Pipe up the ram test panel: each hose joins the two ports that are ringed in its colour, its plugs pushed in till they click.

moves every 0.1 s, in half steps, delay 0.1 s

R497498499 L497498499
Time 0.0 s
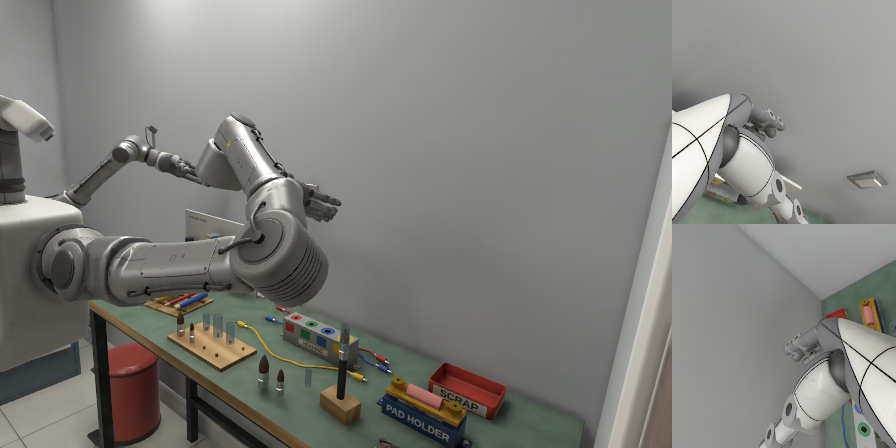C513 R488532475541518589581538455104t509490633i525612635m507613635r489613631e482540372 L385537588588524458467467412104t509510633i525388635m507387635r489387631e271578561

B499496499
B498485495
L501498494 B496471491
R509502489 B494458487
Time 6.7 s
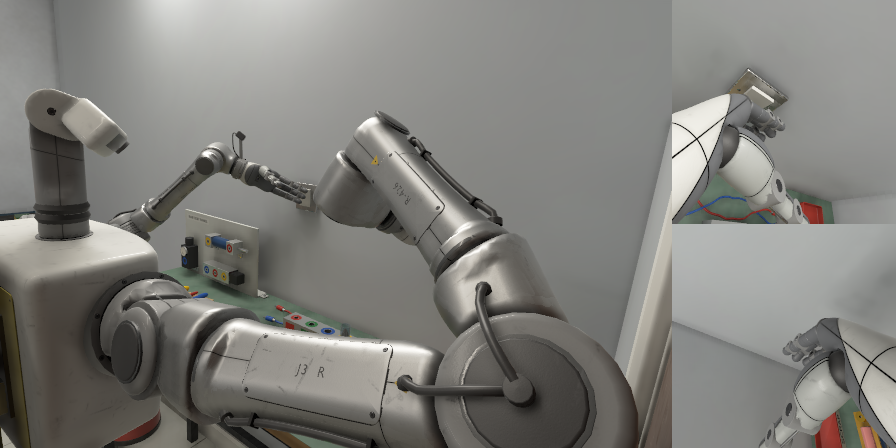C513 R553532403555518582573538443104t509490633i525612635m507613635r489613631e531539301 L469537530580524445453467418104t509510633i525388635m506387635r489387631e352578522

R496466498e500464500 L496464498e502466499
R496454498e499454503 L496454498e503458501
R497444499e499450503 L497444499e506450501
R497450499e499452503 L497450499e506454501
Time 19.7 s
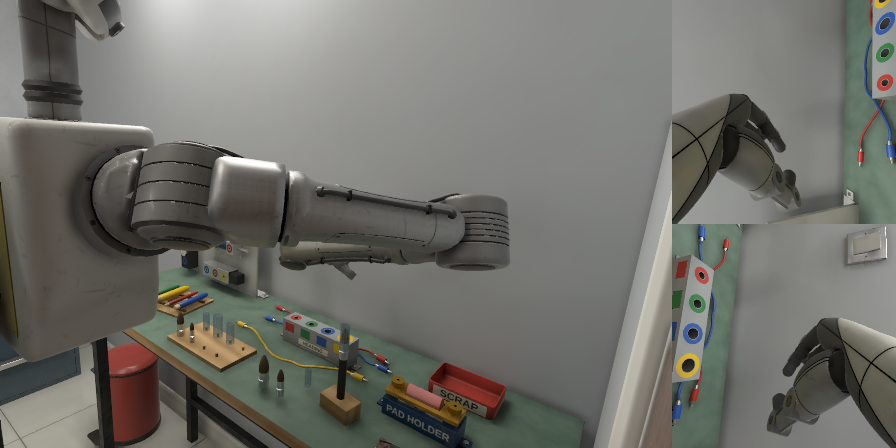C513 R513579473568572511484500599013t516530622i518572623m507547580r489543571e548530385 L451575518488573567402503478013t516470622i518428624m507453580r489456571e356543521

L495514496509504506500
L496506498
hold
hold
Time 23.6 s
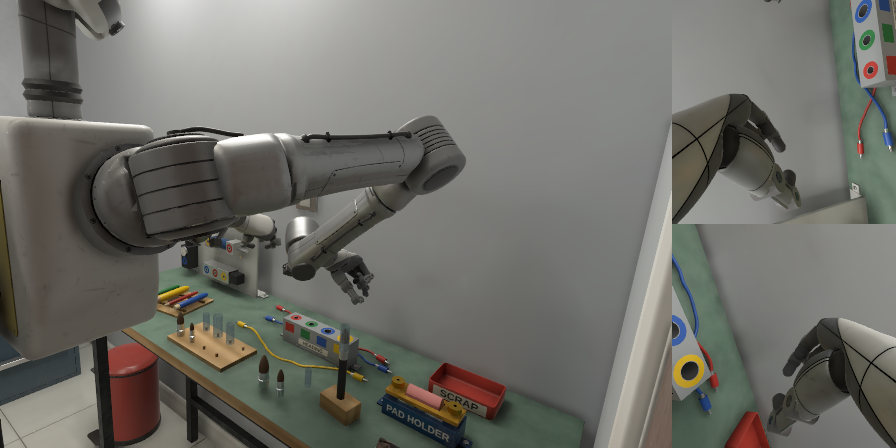C513 R523597476560577478541495591013t516530622i518572623m507547580r489543571e535505413 L450579517487567573402500482013t516470622i518428624m507453580r489456571e357544521

R524536508505536504500
R523536506505536504500
R523536506507536503500
R526538507507536503500
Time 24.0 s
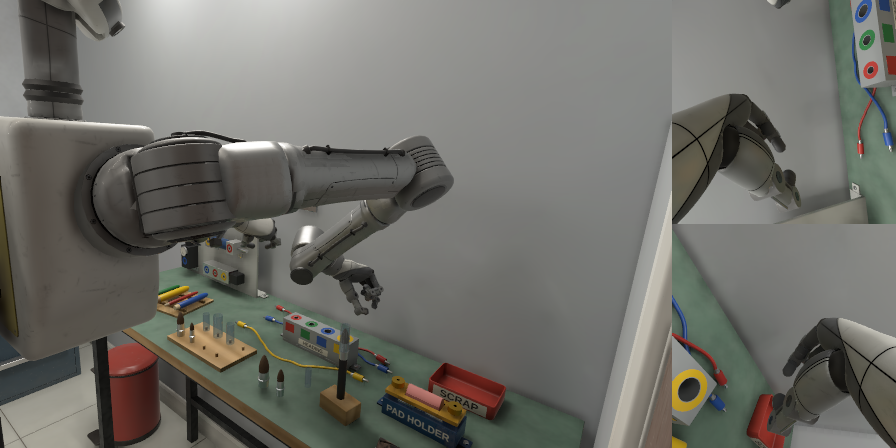C513 R528605478549580465564494576013t516530622i518572623m507547580r489543571e533513418 L450579517487567573402500482013t516470622i518428624m507453580r489456571e357545521

R526538507505536504500
R525536505505536504500e483538521
R525536505505536504500
R525538505505534504500
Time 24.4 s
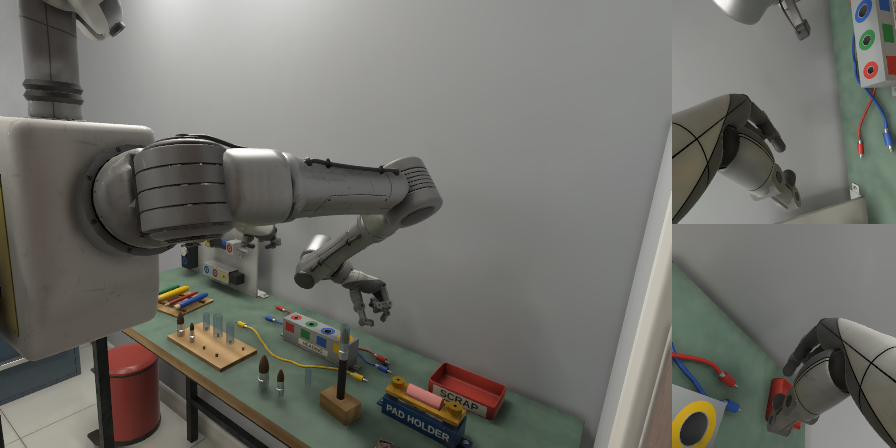C513 R533614479536582456583494556013t516530622i518572623m507547580r489543571e530521421 L450579517487567573402500482013t516470622i518428624m507453580r489456571e357545521

R519544504505530504500
R516550502504524502500
R510552501503514501500
R504550499502506499500
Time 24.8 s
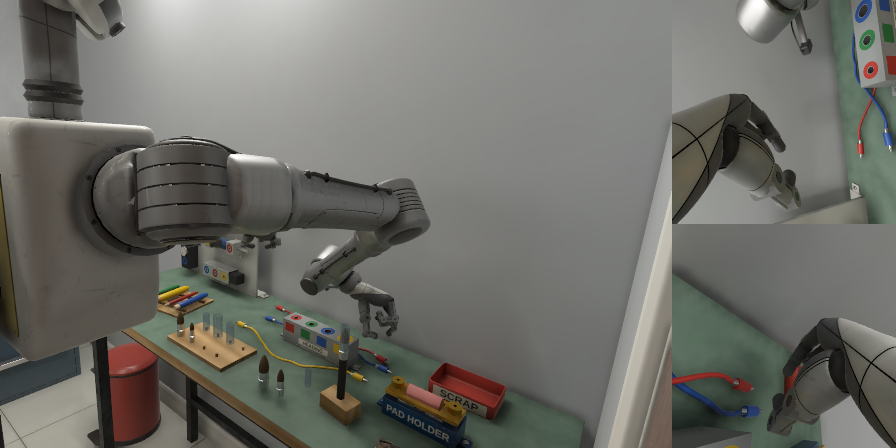C513 R537624480524584451593495537013t516530622i518572623m507547580r489543571e527531424 L450579517487567573402500482013t516470622i518428624m507453580r489456571e357545521

R502538499
R499522498
R498510497e493506504
R501502497
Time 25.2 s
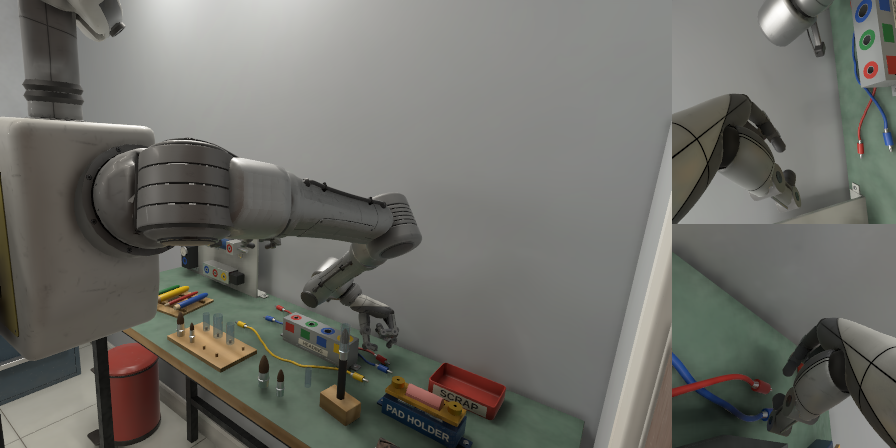C513 R537632480523584451593495535013t516530622i518572623m507547580r489543571e524538425 L450579517487567573402500482013t516470622i518428624m507453580r489456571e357545521

hold
hold
R499502498
R498508497
R498514497501498502500
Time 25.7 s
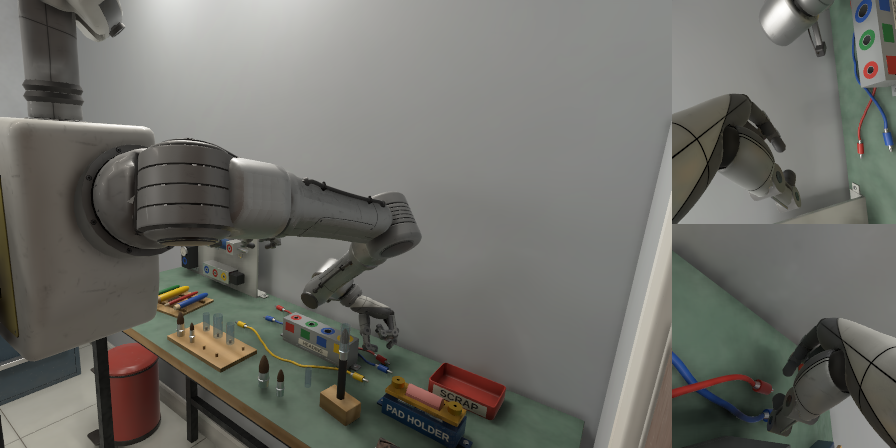C513 R537632480523584452593494536013t516530622i518572623m507547580r489543571e524538425 L450579517487567573402500482013t516470622i518428624m507453580r489456571e357545521

R498518497
R501520497
R499520498
R499516498
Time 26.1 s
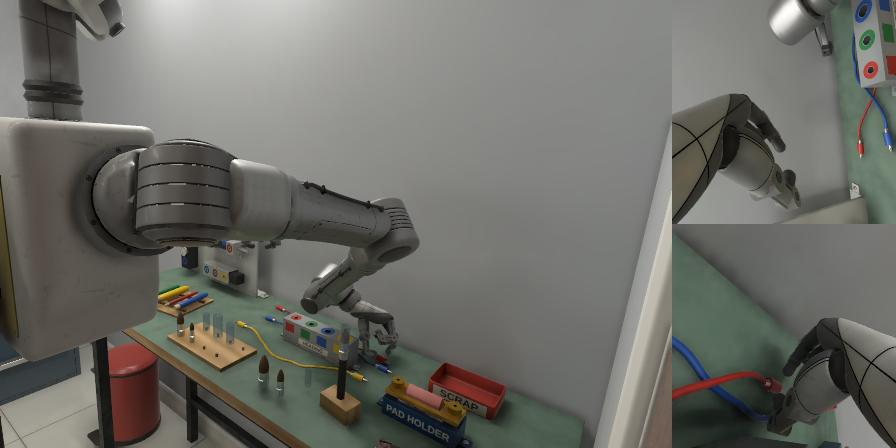C513 R537636480523585452593495536013t516530622i518572623m507547580r489543571e523541425 L450579517487567573402500482013t516470622i518428624m507453580r489456571e357545521

R499512498
R501508497
R499504496
R499502498
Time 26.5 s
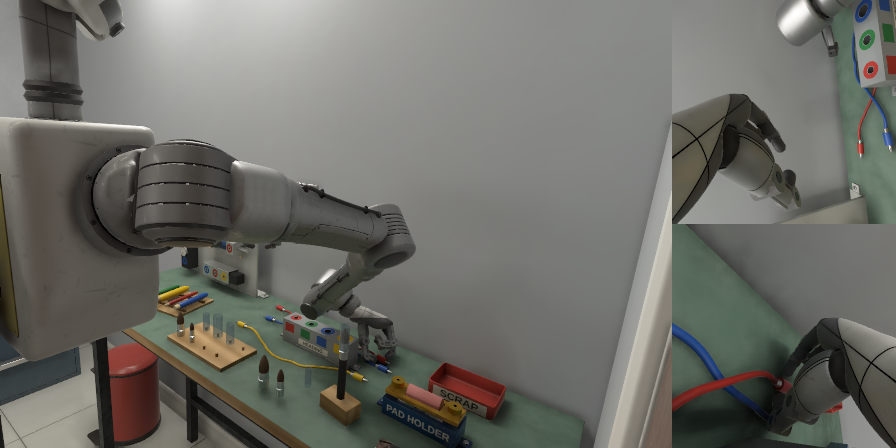C513 R537639480523585452593495536013t516530622i518572623m507547580r489543571e522543425 L450579517487567573402500482013t516470622i518428624m507453580r489456571e357545521

R499500498
hold
Rt500501500i500499500
Rt501504500i501495500
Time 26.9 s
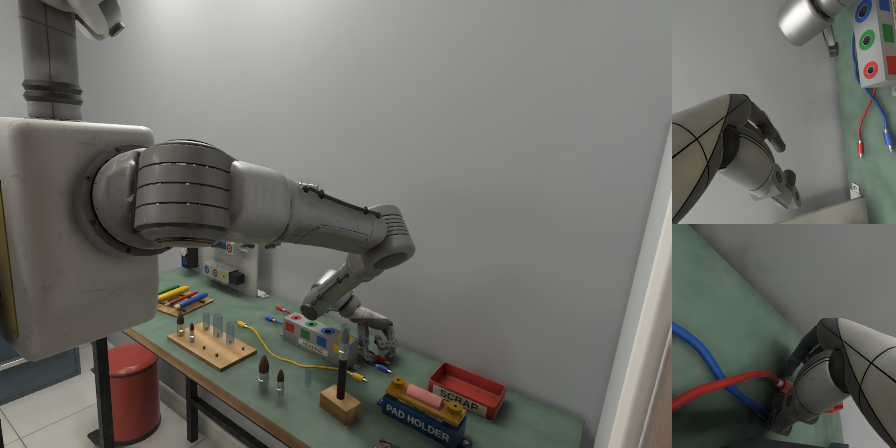C513 R537640480523585452593495536013t516530622i518572623m507547580r489543571e522544425 L450579517487567573402500482013t516470622i518428624m507453580r489456571e357545521

hold
Rt501504500i501495500
Rt501504500i500495500
Rt501504500
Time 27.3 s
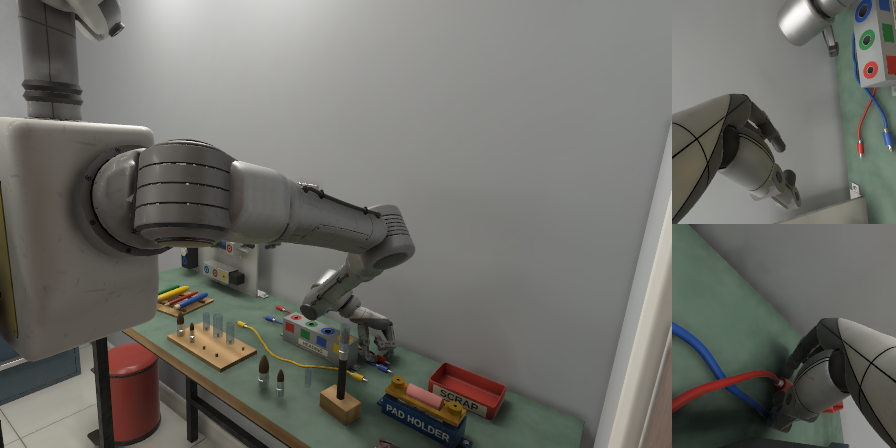C513 R537640480523585452593495536007t517534622i519567624m507547580r489543571e522544425 L450579517487567573402500482013t516470622i518428624m507453580r489456571e357545521

Rt500501500i500498500
Rt501510497i502490495m500500498r500500498
Rt502520492i504480489m500500496r500500497
Rt503524490i505477486r500500497
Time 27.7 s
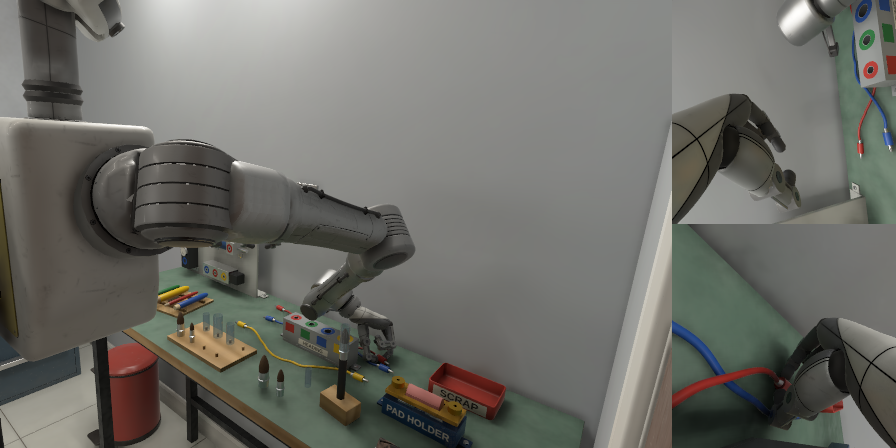C513 R537640480523585452593495536002t517537621i519564623m507547579r489543570e522544425 L450579517487567573402500482013t516470622i518428624m507453580r489456571e357545521

Rt502519493i504480489m500500497r500500497
Rt502521492i504478487m500500497r500500497
Rt501516494i503482490m500500497r500500497
Rt501516494i503482491m500500497r500500497
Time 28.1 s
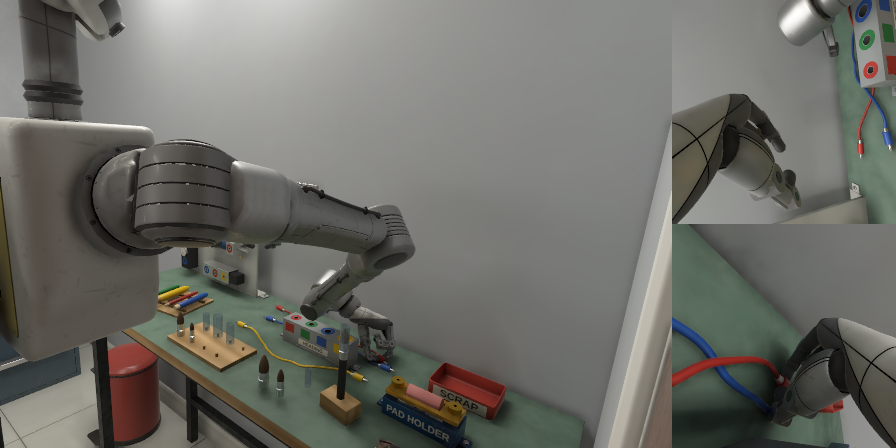C513 R537640480523585452593495536000t518539621i519564623m507547575r489543566e522544425 L450579517487567573402500482013t516470622i518428624m507453580r489456571e357545521

Rt502518493i501480489m500500497r500501497
Rt502521492i495481489m500500497r500501497
Rt502522491i495480488m500500497r500501497
Rt502525489i503474484m500501497r500501498
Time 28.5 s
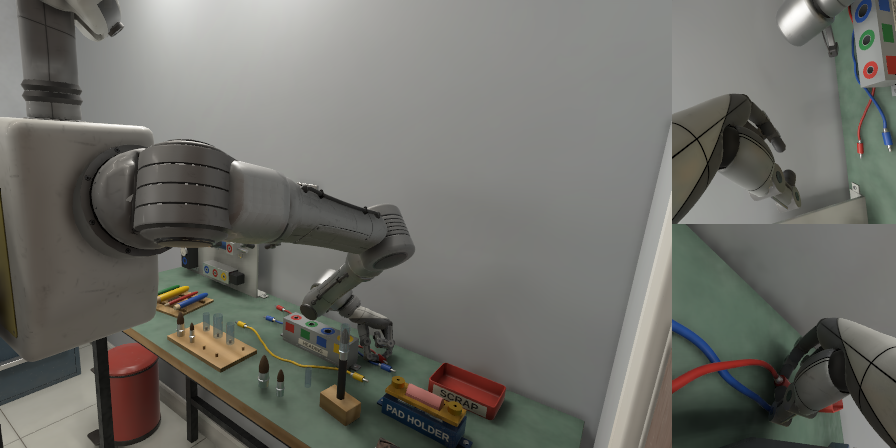C513 R537640480523585452593495536000t518539621i519563623m507547571r489544563e522544425 L450579517487567573402500482013t516470622i518428624m507453580r489456571e357545521

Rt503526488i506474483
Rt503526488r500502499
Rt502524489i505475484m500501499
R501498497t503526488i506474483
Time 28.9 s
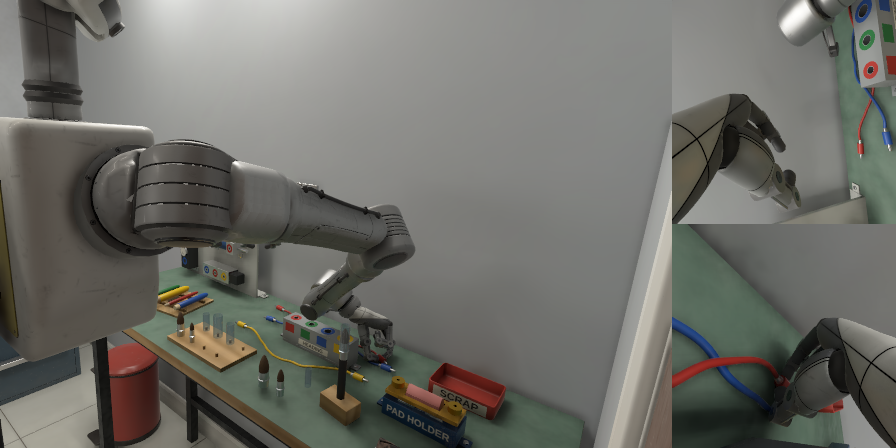C513 R537640480523585452593495536001t518539621i519563623m507548568r489546561e522544425 L450579517487567573402500482013t516470622i518428624m507453580r489456571e357545521

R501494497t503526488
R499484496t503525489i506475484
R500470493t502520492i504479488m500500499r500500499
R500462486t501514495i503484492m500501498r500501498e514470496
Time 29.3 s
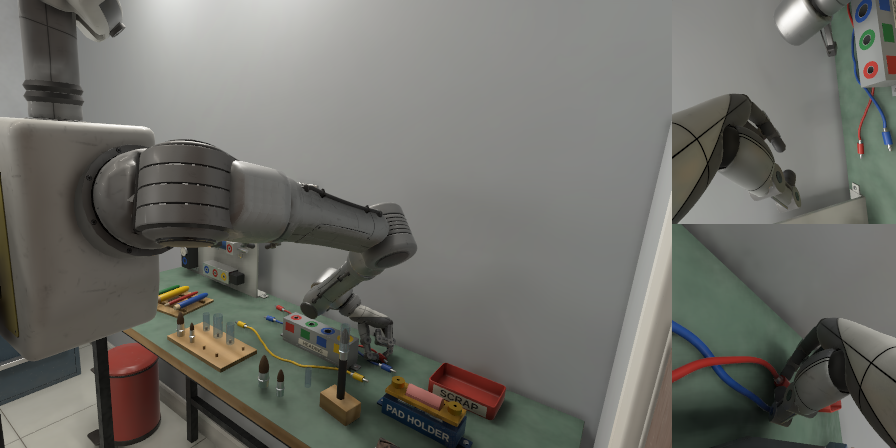C513 R537638480523585452593495536001t518538621i519563623m507549568r489547560e523543425 L450579517487567573402500482013t516470622i518428624m507453580r489456571e357545521

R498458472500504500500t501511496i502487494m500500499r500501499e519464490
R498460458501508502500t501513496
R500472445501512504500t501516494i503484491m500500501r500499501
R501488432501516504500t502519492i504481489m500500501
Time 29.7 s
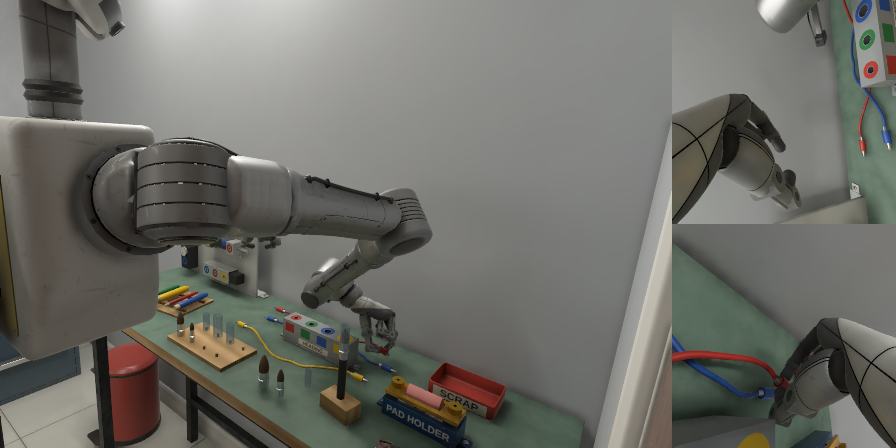C513 R537630474521585453594495533002t518538622i519563624m507549566r489547559e528535422 L450579517487567573402500482013t516470622i518428624m507453580r489456571e357544521

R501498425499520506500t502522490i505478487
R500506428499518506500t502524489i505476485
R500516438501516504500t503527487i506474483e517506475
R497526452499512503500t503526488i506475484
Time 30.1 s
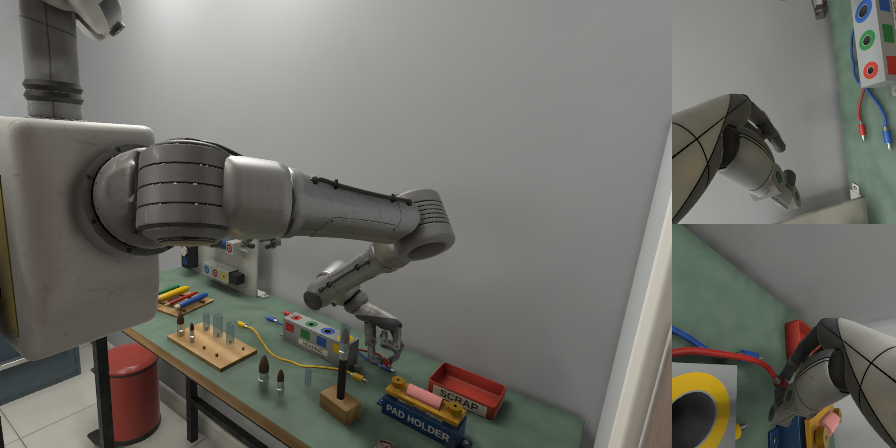C513 R537630459512586451598499521001t518538622i519563623m507549567r489546560e535534412 L450579517487567573402500482013t516470622i518428624m507453580r489456571e357545521

R498532468499506503500t502520491i504479488r500501500
R498534482t501515495i503484492m500500499r500501499
R499530491t501512496i503487494
R498522494t501512496
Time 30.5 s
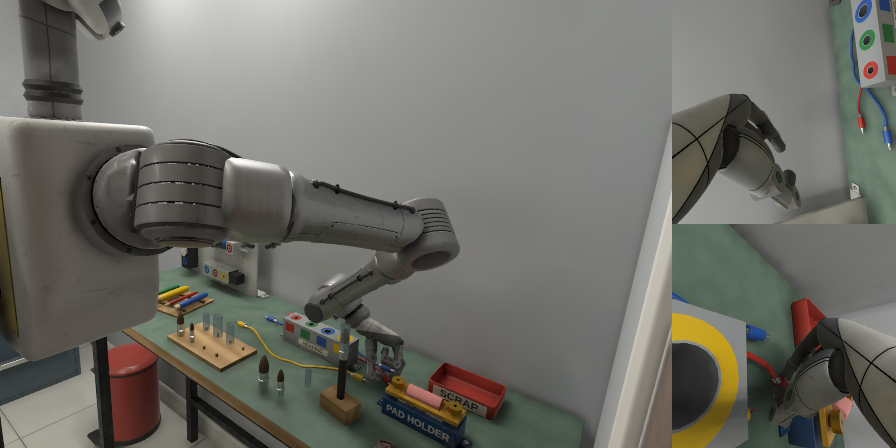C513 R536637453508586450599500517002t518538622i519563624m507549567r489547559e537537409 L450579517487567573402500482013t516470622i518428624m507453580r489456571e357545521

R499512496t501512495m500500501r500499501
R499506498t500507497i500492496m500500501r500500501
Rt500501500i499499500m500500499r500501500
Rt500500501i499501500m500500499r500501499
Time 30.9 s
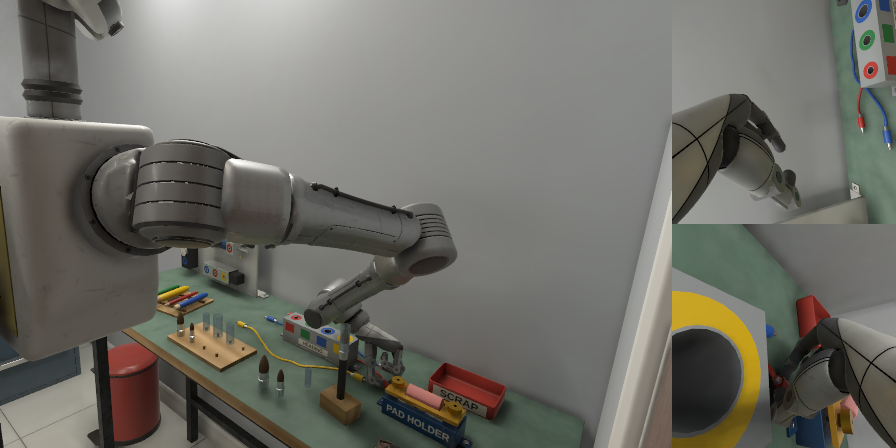C513 R536639453509586450599500517002t518537622i520563624m507549567r489547560e536540409 L450578517487567573402500482013t516470622i518428624m507453580r489456571e357545521

Rt500500501
Rt500500499i500502500
Rt500500499
Rt499497499i499506501m500500501r500499501
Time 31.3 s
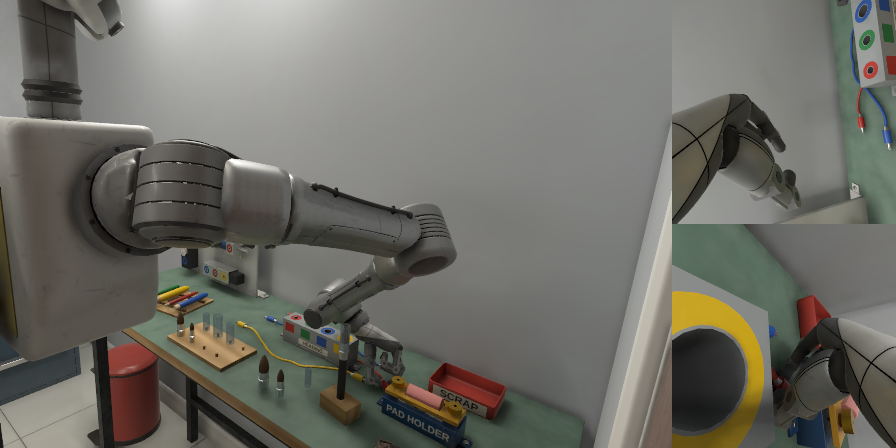C513 R536640453509586450599500517005t517536622i519564623m507549566r489548559e536540409 L450579517487567573402500482013t516470622i518428624m507453580r489456571e357545521

Rt499493500i499510501m500499506r500498505
Rt499492500i498511501m500498509r500497507
Rt499497500i498510501m500499509r500497507
Rm500500507r500498507
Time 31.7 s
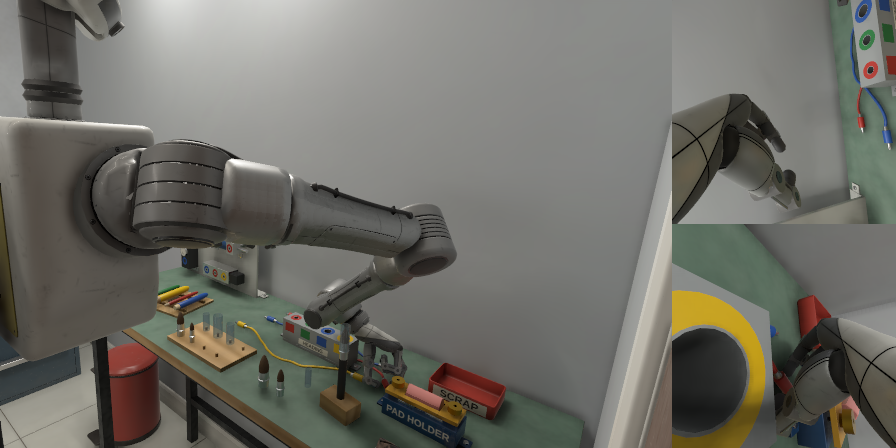C513 R536640453509586450599500517015t516529622i518572623m507547573r489545565e536540409 L450579517487567573402500482013t516470622i518428624m507453580r489456571e357545521

Ri499504501m500500505
Ri499503502r500500503
Ri499502502
Ri499501502r500500501
R499498496i500500501
R499492496
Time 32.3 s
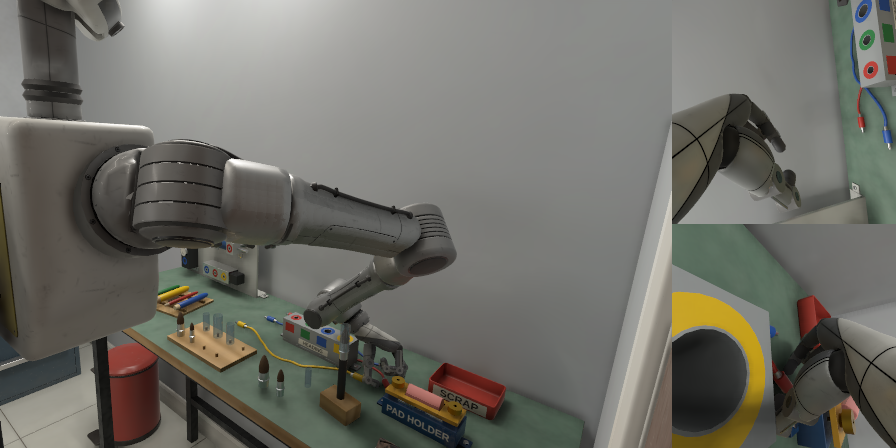C513 R536640453509586450599500517015t516529622i517575624m507547580r489543571e536540409 L450579517487567573402500482013t516470622i518428624m507453580r489456571e357545521

R501482497i500499501
R500466500i500498500 L499500498
R498458501i500497499 L499504498500496500500
R498456504500496500500 L501514502499490498500
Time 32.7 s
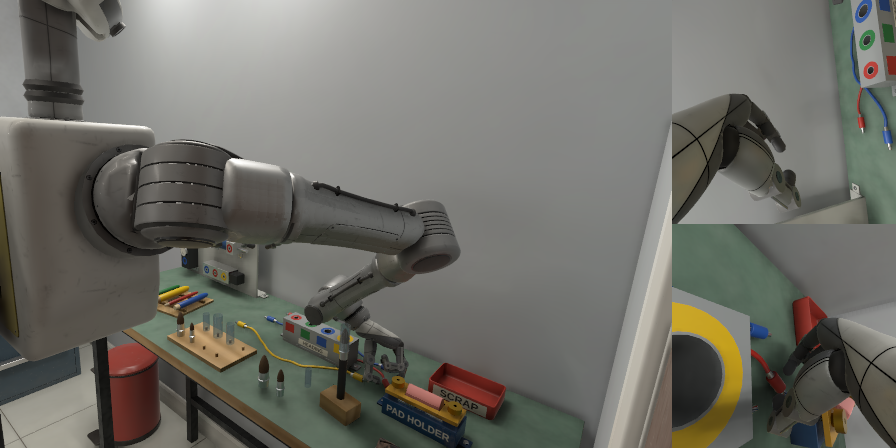C513 R536636453508586450599500517015t516529622i517574625m507547580r489543571e537537408 L450579517487567573402500482013t516470622i518428624m507453580r489456571e357545521

R499460510502492499500e504470502 L506528506501484497500
R501468516502488499500e500474507 L509542511501478497500
R499476520502484499500 L513554513501472497500
R498484523502482499500 L515562516499468496500
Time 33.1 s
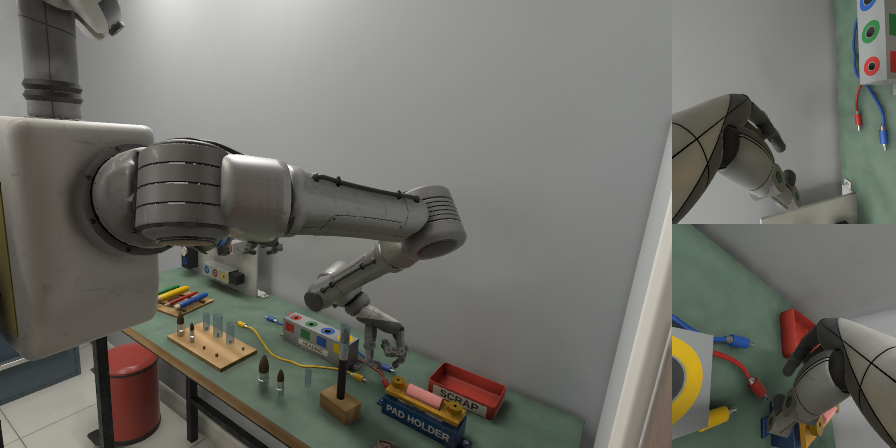C513 R536628455512587452597499523014t516529622i518572624m507547580r489543571e538531408 L451585519479568571404501471013t516470622i518428624m507453580r489456571e361550519

R499486524503482498500 L515564516499466496500
R498486523503480498500 L514562517499464496500e547544476
R498486523504480499500 L514562517499464496500
R498486523504482499500 L514564517499466496500
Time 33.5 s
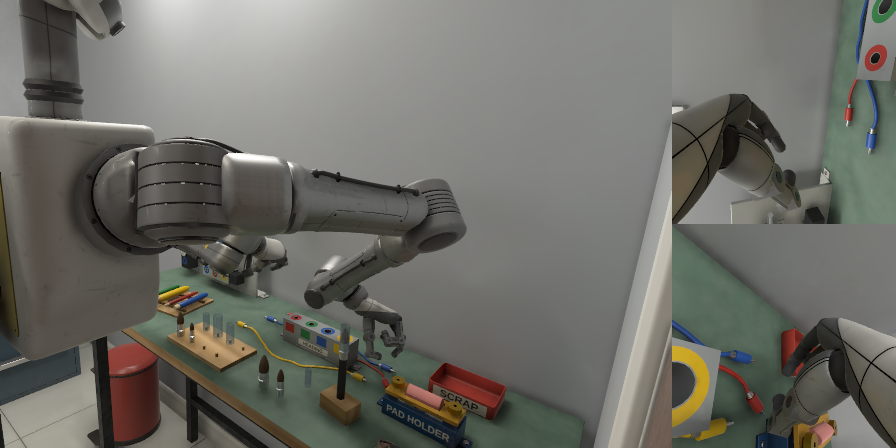C513 R537625461519588456593498536014t516529622i518572624m507547580r489543571e538529409 L454599523464569563415503448013t516470622i518428624m507453580r489456571e370561514

R498486523503482498500 L513566516498466497500
R498488523503482498500 L514564517499468496500
R500496522503484498500 L511564517499470496500e539532469
R499512517504486499500 L508566512501476497500e534528472
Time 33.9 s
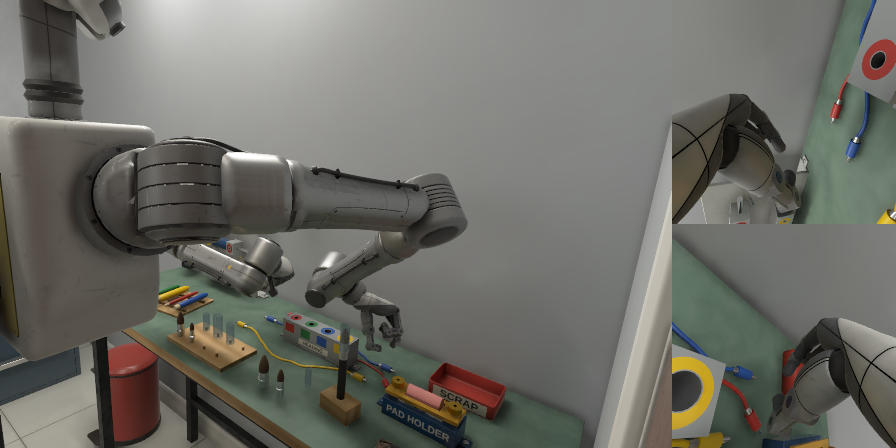C513 R537623466526588461587496548014t516529622i518572624m507547580r489543571e538527410 L456613526451571551431505427013t516470622i518428624m507453580r489456571e379570507

R498526511503490501500 L506564508501484497500e526526473
R498536504 L503558505501492497500e514524478
R498536501502498499500 L499546503
R497528499e491520508 L497532499499500498500
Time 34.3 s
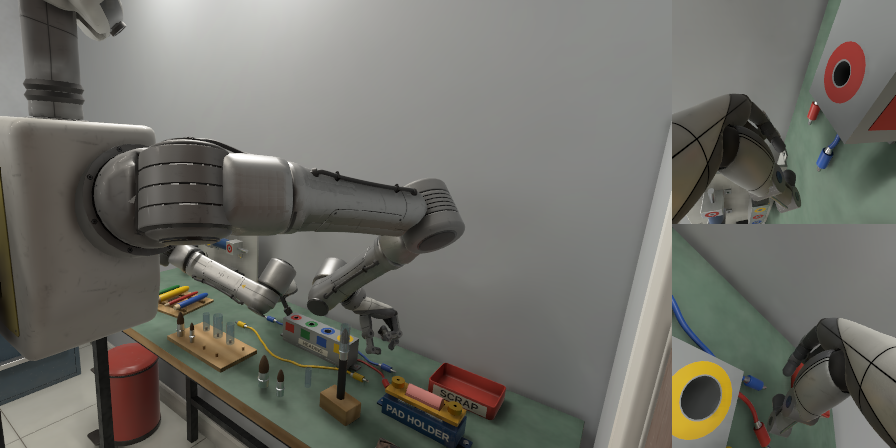C513 R537628469529589464584495555014t516529622i518572624m507547580r489543571e537530411 L458627528445571544442505419013t516470622i518428624m507453580r489456571e385576502

R497516499 L497516499
L499506498
hold
R499498498
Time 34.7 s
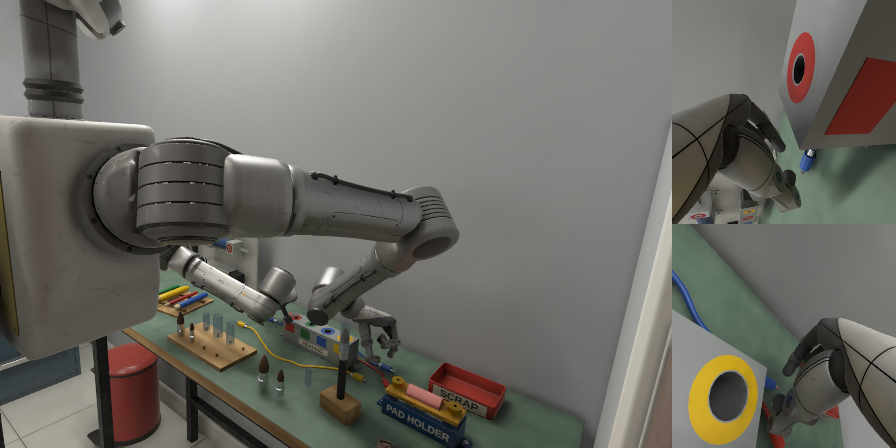C513 R537632469529589465583494555014t516529622i518572624m507547580r489543571e536533411 L458632528445572543442505418013t516470622i518428624m507453580r489456571e385578500

hold
R500500500 L497500499
R503504501497498499500 L497504499
R504508502496496498500 L497510499
R508516504495496496500 L499518498500502500500
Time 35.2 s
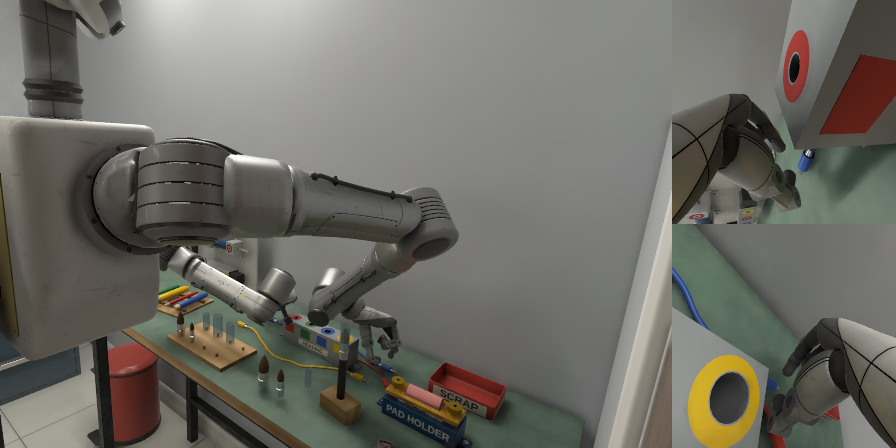C513 R538633470530588464583495556014t516529622i518572624m507547580r489543571e536533412 L458633528446572543442505418013t516470622i518428624m507453580r489456571e385578500

R509520506495496496500 L499522498
R508520504 L499520498
R508514504499498498500 L497514499
R508508504 L499508498
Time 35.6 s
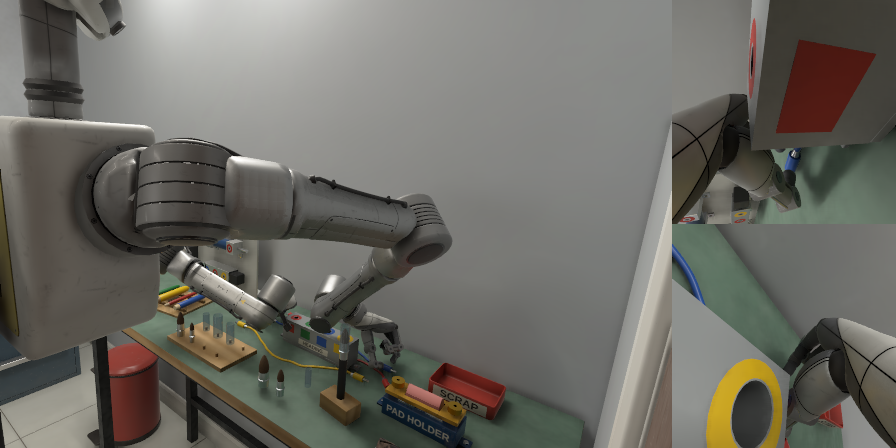C513 R540637471532587462581495558014t516529622i518572624m507547580r489543571e534536413 L458638528446572544442505419013t516470622i518428624m507453580r489456571e385580499

R508504504 L499504498
R508504504 L499506498
R507504503 L497506499
R503506501 L497506499
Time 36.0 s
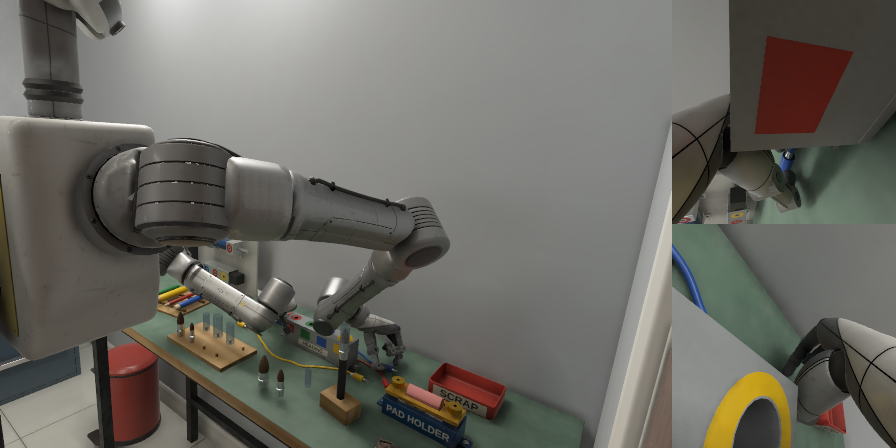C513 R542639472533586462581495558014t516529622i518572624m507547580r489543571e533538414 L458639528446572544442505419013t516470622i518428624m507453580r489456571e385580498

R500504500
hold
hold
Ri500499500 Lt500499500i500501500
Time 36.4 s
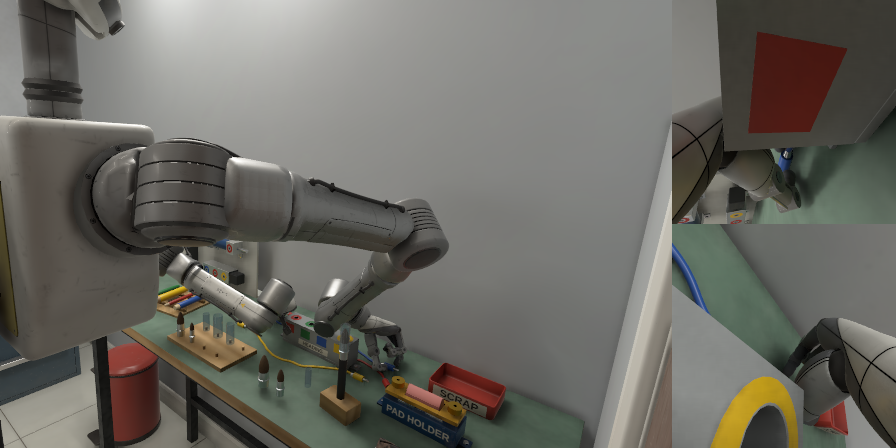C513 R542640472533587462581495558014t516529622i518572624m507547580r489543571e533539414 L458640528446572544442505419013t516470622i518428624m507453580r489456571e385581498

Rt501504501i501495500 Lt501496500i500505500
Lt501495500
Rt501504500i501495500 Li501505500
Rt501505500i500495500 Lt501495500i501505500
Rt501505500i500495500 Lt501495500i501505500
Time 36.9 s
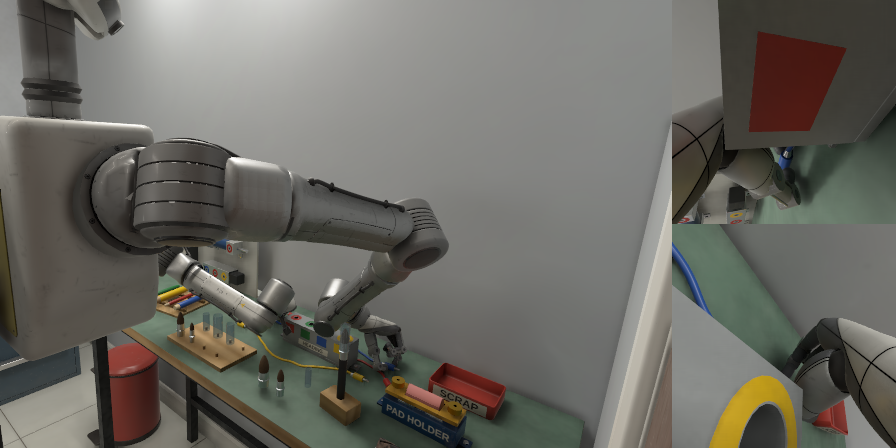C513 R542640472533587462581495558008t517533622i519567624m507547580r489543571e533539414 L458640528446572544442505419008t517468622i519433624m507453580r489456571e385581498

R499500498t501505500i501495500 Li500505500
Rt500503499i500496498 Lt501495500i501506499
Rt502514495i503485493m500500498r500500498 Lt500498499i500503498
Rt503524490i505476486m500500496r500500497 L496504498t501487495i502513493m500500498r500500498
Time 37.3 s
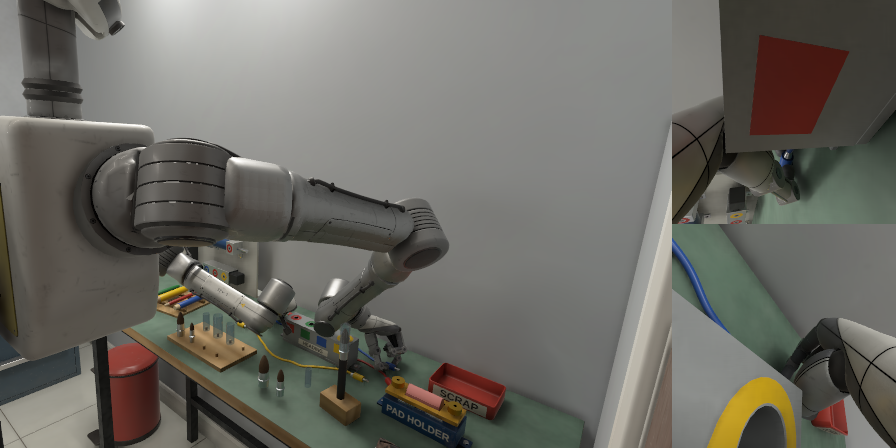C513 R542640472533587462581495558004t517536622i519564624m507547580r489543571e533539414 L458639528446572544442506419003t517464622i519436625m507453580r489456571e385581498

Rt503528487i506473482r500500497 Lt502477490i504522486m500500496r500500497
Rt503526488m500500497r500500497 Lt503472488i506525484r500500497
Rt502524489i505475484m500500497r500500497 Lt503472488i505524485m500500497r500500497
Rt503526488i506473482m500500497r500500497 Lt503473487m500500497r500500497
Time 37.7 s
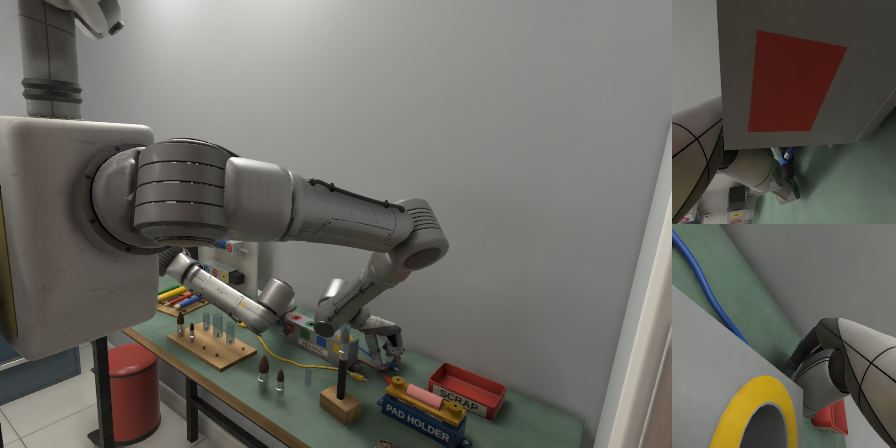C513 R542640472533587462581495558000t518538621i519563624m507547575r489543567e533539414 L458640528446572544442506419001t517463622i519438623m507453576r489456568e385581498

Rt503526488m500500497r500500497 Lt503473487m500500497r500500497
Rt503526488m500500497r500501497 Lt503473487m500500497r500500497
Rt503526488m500500497r500501497 Lt503473487m500500497r500499497
Rt503526488m500500497 Lt503473487m500500497r500499497
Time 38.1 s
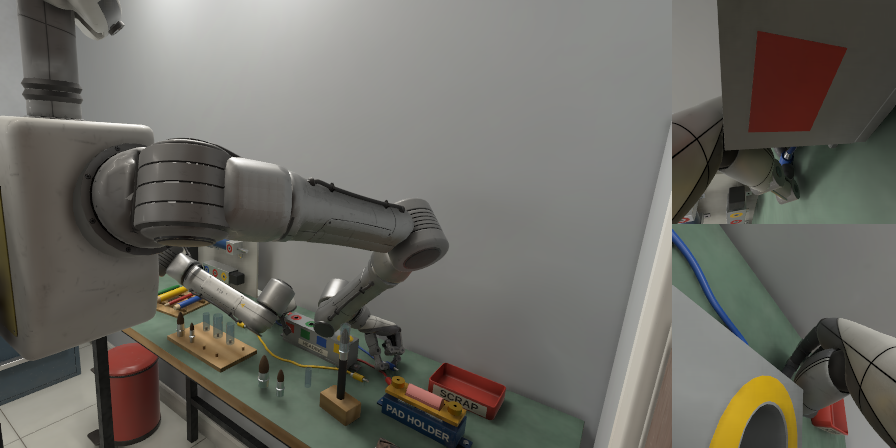C513 R542640472533587462581495558000t518539621i519563624m507547571r489544563e533539414 L458640528446572544442505419001t517463622i519438623m507453572r489456564e385581498

R499496498t503526488m500501498r500501498 L499500498t503473487m500500497r500499497
R499492498t503526488m500501498 L499494498t503473487m500499497r500499498
R500476500t502523490i505476485r500501499e502484503 L499478498t503473487
R497458499t502517493i504481489m500501498r500501498e505470504 L497458499500502500500t502476489i504521487m500499498r500499499
